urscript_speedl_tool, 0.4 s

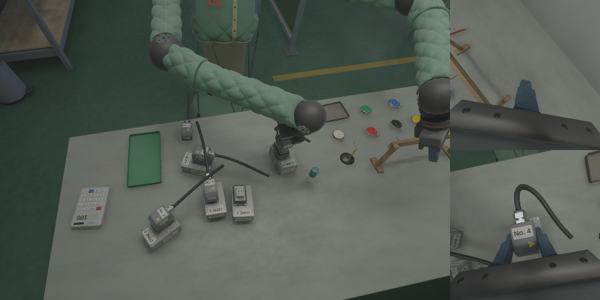R 205 737 515, -9 94 33, 97 0 26, 42. L 604 650 384, 39 86 -32, -64 0 -77, 0. Camera 875, 0 85 53, 100 1 0

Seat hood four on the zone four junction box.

speedl(in_tool([-0.015, 0.001, 0.045, 0.00, 0.00, 0.00]), a=5) # right
rq_move(181) # right
speedl(in_tool([0.000, -0.001, -0.001, 0.00, 0.00, 0.00]), a=5) # left
rq_move(255) # left
